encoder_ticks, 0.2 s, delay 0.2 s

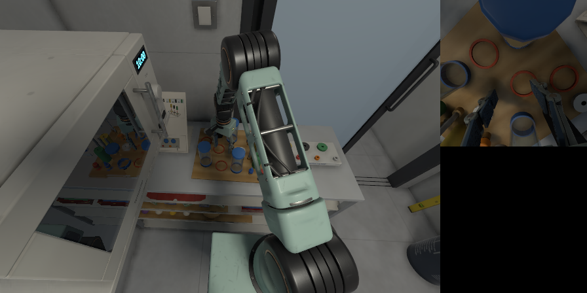R joints -20 54 -5 92 6 35 39, 542 153 43, -1 0 -100, 46 89 -1, 70. Torso joints 392. Base. Camera -6 139 760, 61 3 -79, 5 -100 0
1821,2660,1995,3091,2120,2450,2493,70,392,0,0,2048

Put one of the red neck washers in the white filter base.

1861,2646,2067,3079,2026,2471,2265,70,392,0,0,2048
